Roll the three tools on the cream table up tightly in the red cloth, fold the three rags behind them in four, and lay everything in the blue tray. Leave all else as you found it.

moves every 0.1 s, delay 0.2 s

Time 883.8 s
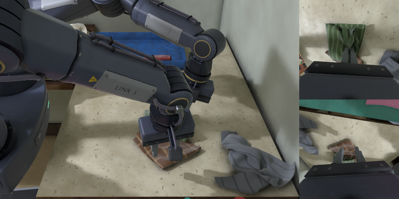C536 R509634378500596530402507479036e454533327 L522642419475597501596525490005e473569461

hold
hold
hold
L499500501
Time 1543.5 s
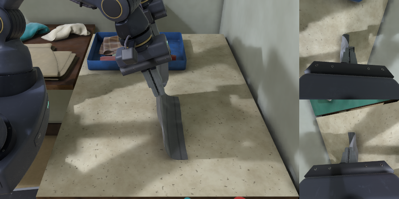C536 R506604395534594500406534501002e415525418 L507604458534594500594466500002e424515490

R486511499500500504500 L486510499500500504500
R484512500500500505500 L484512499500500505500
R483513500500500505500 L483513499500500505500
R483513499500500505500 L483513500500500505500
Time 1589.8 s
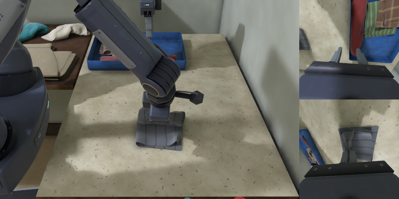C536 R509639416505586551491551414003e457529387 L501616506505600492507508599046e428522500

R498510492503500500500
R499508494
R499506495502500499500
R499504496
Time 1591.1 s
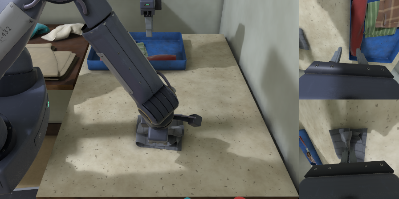C536 R508648410506583556491556418003e463533381 L501616506505600492507508599046e428522500

hold
hold
hold
hold
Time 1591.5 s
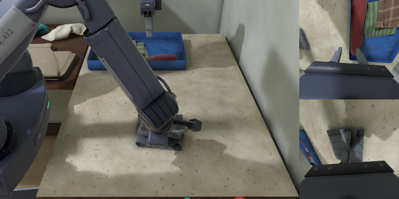C536 R508649409506583556491556418003e464534381 L501616506505600492507508599046e428522500

R499499499500500500516
hold
R499500498
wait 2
R499499498
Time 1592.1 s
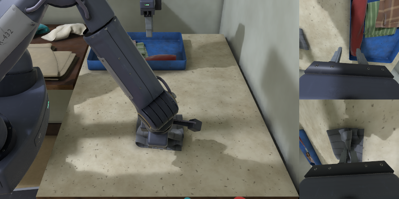C536 R508649409506583556491556418019e464534380 L501616506505600492507508599046e428522500

R498499493
R498499488499500500500
R498500485498500500500
R498500485497500500500
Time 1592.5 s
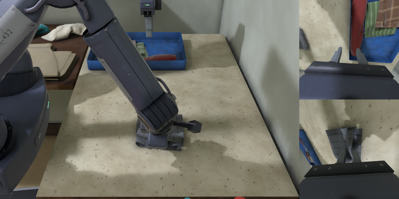C536 R508649406506583556491556418019e464533379 L501616506505600492507508599046e428522500

R498500484
R498499485497500499500
R499496488496501500500
R499492493494500500500
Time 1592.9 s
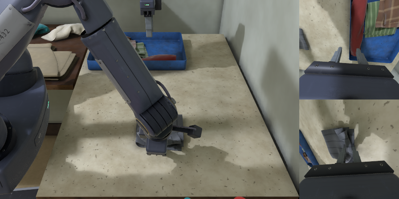C536 R507649400506585553491553416019e464533378 L501616506505600492507508599046e428522500

R499490494493500500500 L499499500
R498490494493500500500
R498490493493500501500
R499489494493500501500
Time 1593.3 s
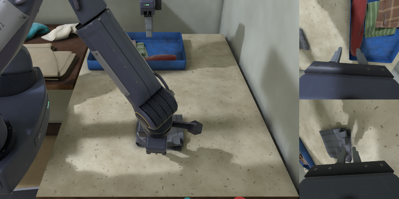C536 R507646397506589545491545411019e460529382 L501616506505600492507508599046e428522500

R500489497492500501500
R500488500491500500500
R500488502490500500500
R500487502491500500500
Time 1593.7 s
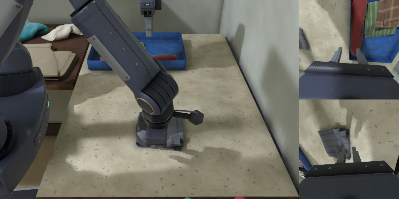C536 R507642396505594534490535407019e454527388 L501616506505600492507508599046e429522500

R500488501491500501500
R500488501491500501500
R500492501
hold
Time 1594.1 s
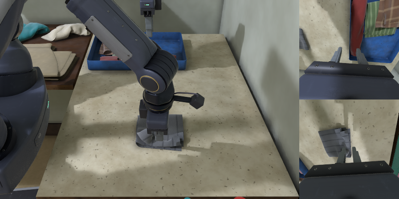C536 R507637397504598522490522403019e449526397 L501616506505600492507508599046e429522500

hold
hold
R498500499500502500493 L499499497500501499504
R498499500500504500500 L500500494500503499500
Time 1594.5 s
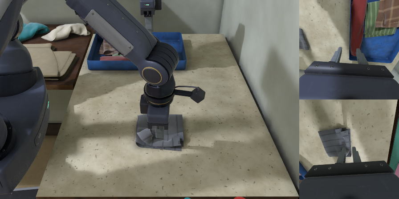C536 R508636397504598520490521403019e448526398 L501616506505600492507508599046e429522500

R498499501500507501500 L501501489499506499500
R498498502500509502500 L501502485498509499500
R497498502500512503495 L501502481498511498500
R496498503501513503500 L502502479498512498500
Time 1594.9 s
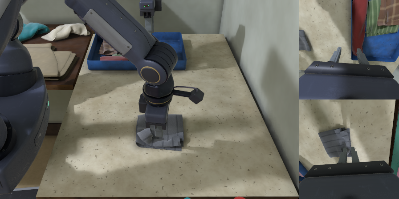C536 R507636398504598520481520404012e447526399 L502617502506599490515509599050e429522500

R496499502501514503497 L502502477498513498500
R497498503501515503500 L502503477497513498500
R497498503500515503500 L502502478497512498500
R496498503500514503500 L502502478497512498500
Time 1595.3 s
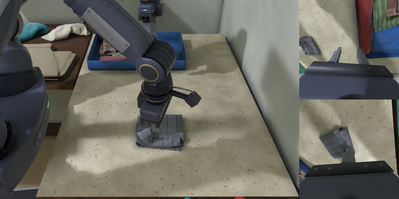C536 R506635399504598520461520410000e446527402 L503618493506599486532512594050e430523500

R496498502500514503500 L502502478498513497500
R496498503501514503500 L502503478498513497500
R497498502501514503500 L502503478498513498500
R497499503501515504500 L502503477497513498500
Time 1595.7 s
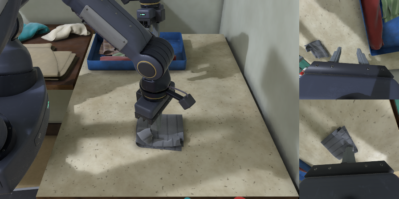C536 R505635400504598519443518420000e444528405 L504619485507598481549513586050e431524500

R496499503500515504500 L502503477497513498500
R496499504500515504500 L501504477497513497500
R496499505501515503500 L502506475497514496500
R496499506502514503500 L502507475497514496500
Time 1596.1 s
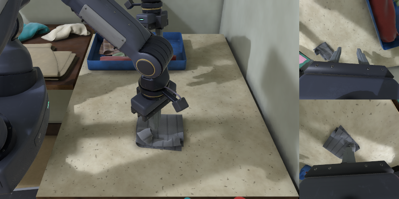C536 R504634402502598519426515434000e442529408 L505621475505597476564515575050e434525500

R495500506502515504500 L502508474497515495500
R495501506502515504500 L502509474497515495500
R495501507502515504500 L502510473497515495500
R495500507502515504500 L502510473497515495500
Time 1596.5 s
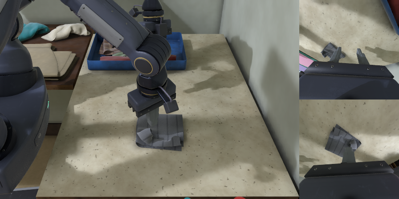C536 R502635405502598522413512452000e441530411 L506625465506595471579513559050e437528500

R495500507502515504500 L501510473497515495500
R495500507502515504500 L501510473497515495500
R496501508502515504500 L502509474497515494500
R496501507501515504500 L502509474496515494500
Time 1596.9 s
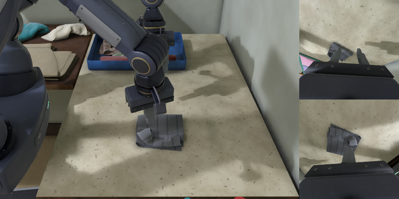C536 R500635408501597524404508472000e440531413 L507629454505594466591510540050e442532500

R496500507501515504500 L502509474496514495500
R495500507502515504500 L502510474497514495500
R495502507502514504500 L501511474497514495500
R496504506502512503500 L501513476497513496500
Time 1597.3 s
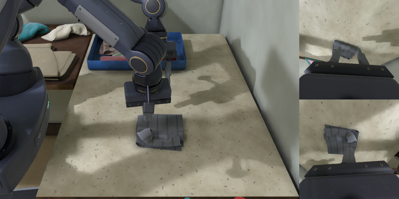C536 R499635411501597526400502493000e438532415 L508633444504591460598504520050e448537499

R497507506501508502500 L501515479498511497500
R497510505501505501500 L500518481498510498500
R498512504 L500519484498508499500
R498513504 L500521485499506500500
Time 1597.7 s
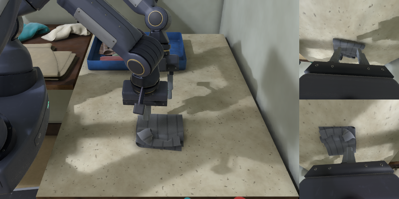C536 R498638414501596527400499506000e438534417 L508640435501590456600500503050e454543498

R499512503500500500500 L501519487499505500500
R498511503 L499517489499504499500
R498508502 L499512493499503499500
R498504501 L499507495500502500500
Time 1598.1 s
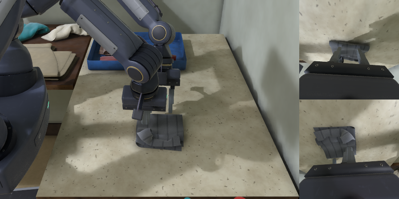C536 R498644416501596528400499507000e440536418 L509648430498589455600500495050e459551496

R499501500 L500503498500501500500
L499501499
hold
hold
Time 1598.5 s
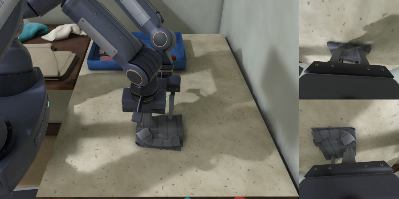C536 R498645416501596527400499507000e441537419 L509650429497589454600500493050e460552495

hold
L500500499
L500501499
L499502500
L499502500
hold
L499501499
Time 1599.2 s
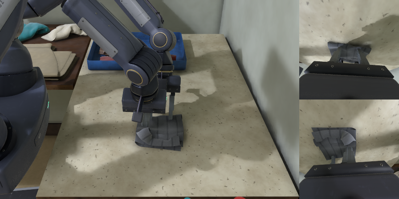C536 R497645416501596527400499507000e441537419 L509651429497589454600500493050e461553495

L499502499
hold
hold
hold
hold
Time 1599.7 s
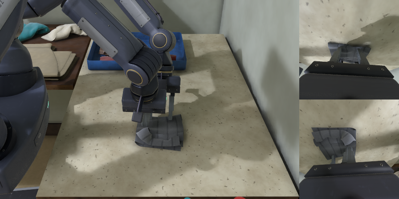C536 R497645416501596527400499507000e441537419 L509651428497589454600499493050e461553495

R499500499
R499502499 L499502500
R499504499
R500505499
R500506498
R500507498499500501500
R500507497
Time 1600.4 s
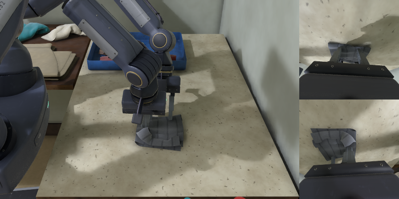C536 R497647416501596527400499507000e442538419 L509651429497589454600499493050e461553495

R500506496
R499504494499500500500
R499503493498500500500
R499501491498500500500
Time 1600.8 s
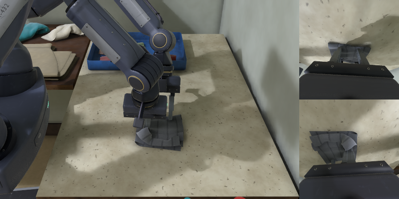C536 R498650415500596526400498507000e444540419 L509651429497589454600499493049e461553495

R499500490498500500500
R499500489498500499500
R500501489497500499500
R500500489497500500500
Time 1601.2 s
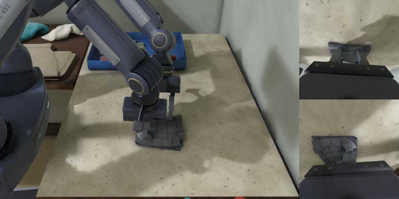C536 R497650411500597524400498507000e444540419 L509651429497589454600499493050e461553495

R500500489497500500500e501505504
R500500489497500500500
R500500488497500500500
R501500487497500500500
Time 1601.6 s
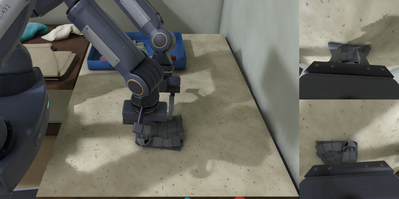C536 R498651407500598520400499507000e444541420 L509651429497589454600499493050e461553495

R501500487497500500500
R500500488496500500500
R500500490497500500500
R500500492498500500500
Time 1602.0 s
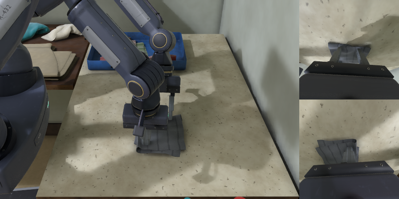C536 R498651402500599515400499507000e445542420 L509651429497589454600499493049e461553495

R500500495
R500499498499500500500
hold
hold
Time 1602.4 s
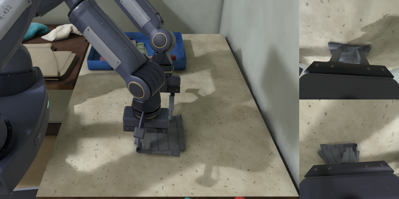C536 R498651399500599513400499507000e446542420 L509651429497589454600499493050e461553495

R499500499
R499499499500500500520 L499502499500500500496
R499498499 L499500500
R499495500 L499498500
R499490499 L499494500501500500500
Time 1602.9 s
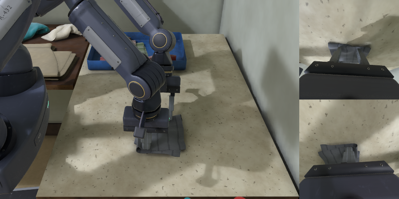C536 R498651399500599512400499507000e445542420 L509651429498589454600499493050e461553495

R500485498 L499490501502500500500
R500482497500500499500 L499488501502499501500
R499482497 L499487501502497501500
R499483496 L500488501503494502500
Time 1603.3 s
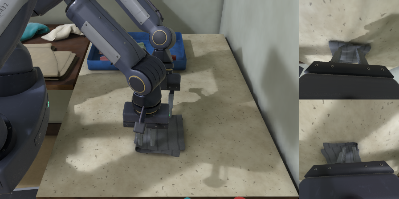C536 R499646399500599512400499507020e443540420 L509648429497590456600500494046e460550495

R500485495 L499491501504491503500
R501487494500500499500 L500493502504488504500
R501488494 L499495501504487504500
R500489493499500499500 L500495502504486504500
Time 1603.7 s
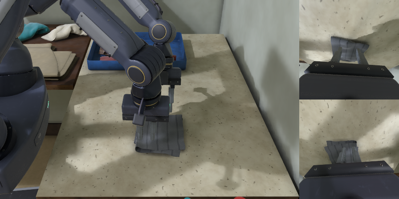C536 R499639397501599512400500507020e441536418 L509644430498592460600504506046e458545492

R500489493499500499500 L500495501504487504500
R501488493 L500495501504486505500
R501488494500500499500 L499495501504486505500
R501488493 L499495501504486504500
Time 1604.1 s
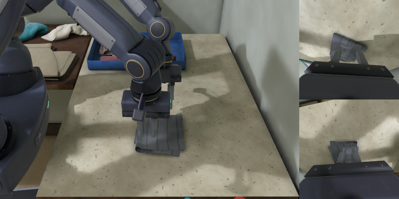C536 R499635394502599511400501507020e439534417 L509642431500594465596510525046e457541487

R500488493500500499500 L499495502504487504500
R500489494500500498500 L499495502504487505500
R500489494 L499495501504486505500
R501489493499500499500 L499495501504486504500
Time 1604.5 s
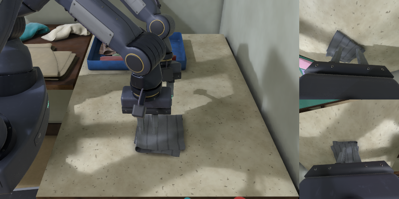C536 R500630392504599511400503507020e437531416 L509641431500595470589514544046e456538483

R501489493 L499496501504486504500
R501490494499500499500 L499498500504486503500
R500492494 L499500499504486503500
R500493494499500499500 L499501499504486502500
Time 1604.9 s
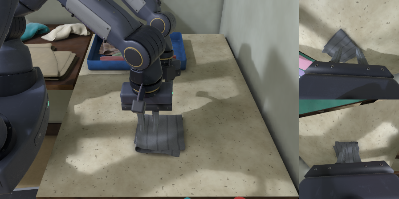C536 R501626389505599510400504507020e436530415 L509639432500597476577515562046e455535478

R501493493 L499502498503486502500
R501493493499501499500 L499503498503485502500
R501493493 L500503499503485502500
R500494494499500499500 L500502499503486501500
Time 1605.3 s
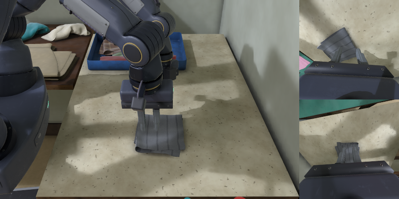C536 R501623386506599509400506507020e436529414 L509640431501598480562515577046e454534472

R501494494 L499501499503486501500
R500494494499500499500 L499501498504486502500
R501493494499500499500 L499502498504485502500
R501493494499500499500 L499502498503485502500
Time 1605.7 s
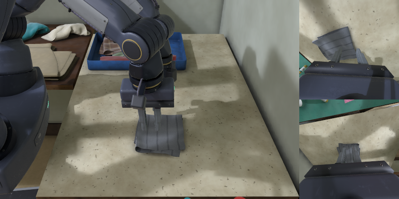C536 R502621384507599507400507507020e435528413 L509641431503599486544512589046e454533467

R501493494499500499500 L498502499503486502500
R500493494 L499502499503486502500
R500494494499500499500 L499502499503485502500
R500494494 L499502499503486501500
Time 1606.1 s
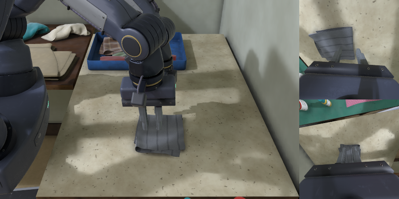C536 R502618382508599506401508507020e435527412 L509643430502600491525509597046e454533461

R501495495499500499500 L499502499503489501500
R500496496 L499501499502492501500
R500497498500500499500 L499500500501495501500
hold
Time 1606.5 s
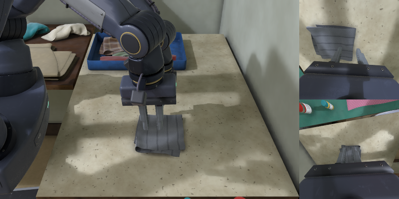C536 R503616379510599505401509507020e434526412 L509644430502600495508505600046e454533456

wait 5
L499500501
hold
hold
hold
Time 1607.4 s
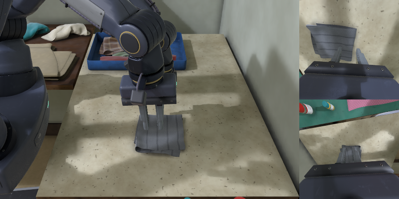C536 R503616379510599505401510507020e434526411 L509644430501600495506505600046e454533456

L499503499500500500495
L500507499
L500509499499500500500
L499509500499500500505
